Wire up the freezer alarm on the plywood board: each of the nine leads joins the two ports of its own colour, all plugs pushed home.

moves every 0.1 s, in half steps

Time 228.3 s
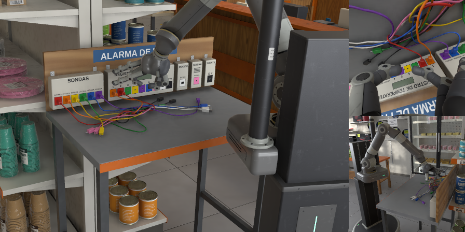C521 R473642704469584544405475480022t500476658i530625657m500522660r470624657e555522626

R570500493503542477500e470490453
R586508493501552471500e465498460
R581510491501552474500
R559508493499538479500
R535506496499522487500
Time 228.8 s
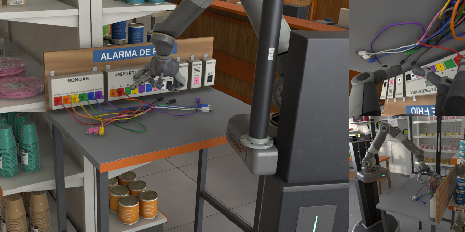C521 R493643702505587550402495519022t500476658i530625657m500522660r470624657e548521617

R515506498
hold
hold
hold
R509500495495516496500
R520500486491534493500
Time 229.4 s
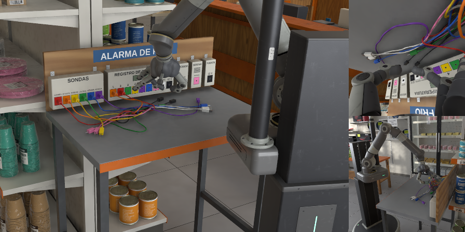C521 R495644702511587548404498526022t500476658i530625657m500522660r470624657e546522618

R532500476486552492500
R544502469479568489500
R545510466476572491500
R542522468477566493500
R532538479484548496500
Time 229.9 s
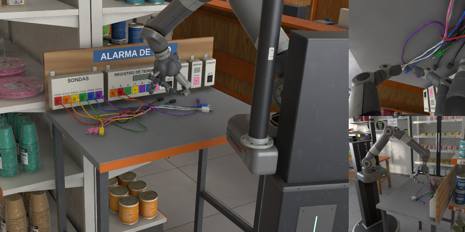C521 R507646693538591517435513574022t500476658i530625657m500522660r470624657e540529624

R517552490490526499500
R507548496496510500500
R502538499
R504524500
R508514502
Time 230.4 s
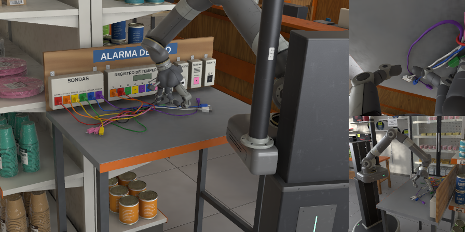C521 R509657691540591508444517581022t500476658i530625656m500522660r470624657e537535629

R520506502
R531504505
R540502509
R545500508i500496504
R546502507i500495504
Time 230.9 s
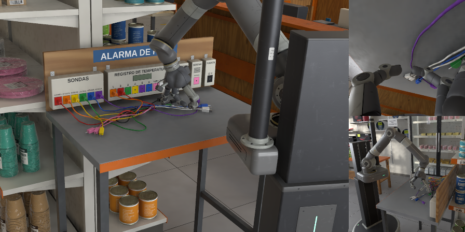C521 R517658693539592509443516581022t500476658i530628654m500522660r470624657e541532629

R545502508i500495504
R545500508i500495504
R546500507i500495504
R544500507i500495505
R539496507i500495505
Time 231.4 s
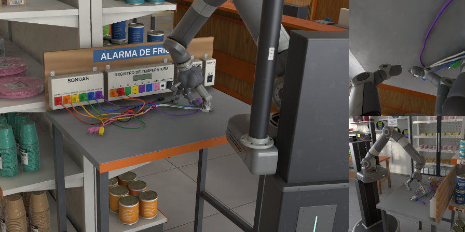C521 R529658695539592509443516581022t500476658i530626656m500522660r470624657e546529630

R526484505i500495505
R512470505
R496456509503504498500i500499501
R478448518506508499500i500502498
R452458533512514497500i500503497
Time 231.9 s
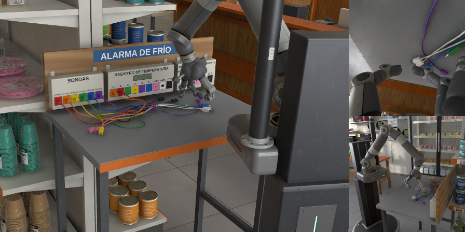C521 R531649698540591510446515583022t500476658i530622659m500522660r470624657e549525627

R429476549520520498500
R415492557523524496500
R415498557523524496500
R433502544519516496500
R458502532512510497500
